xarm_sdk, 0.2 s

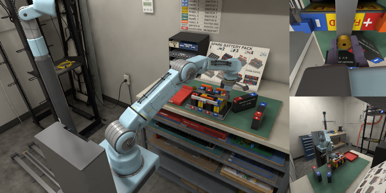R 692 -249 135, 0 0 -100, 98 19 0, 25. Base. Camera -374 -525 836, 64 54 -54, 60 -80 -9
arm.set_servo_cartesian([692.0, -248.8, 134.6, -179.9, -0.1, 101.2])
arm.set_gripper_position(292)
base.move(0.0, 0.0, 0.0)

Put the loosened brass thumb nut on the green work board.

arm.set_servo_cartesian([692.7, -253.8, 137.6, -179.9, -0.1, 119.7])
arm.set_gripper_position(0)
